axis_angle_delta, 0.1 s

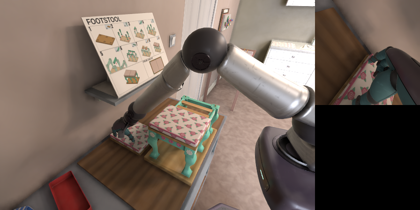R 698 -34 89, -4 -19 -98, 100 0 -4, 62, tips 15 -6 125, 15 99 126, 6 44 75, -10 40 67, -21 39 60. Base. Camera 337 433 659, 30 -78 -55, -93 -37 1

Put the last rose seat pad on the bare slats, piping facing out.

position: 3.0 0.6 -1.8; rotation: 0.60 -0.14 -0.79 11.5; thumb: 0.0 0.0 0.0; index: 0.0 0.0 0.0; middle: 0.0 0.0 0.0; ring: 0.0 0.0 0.0; little: 0.0 0.0 0.0
base: 0.0 0.0 0.0
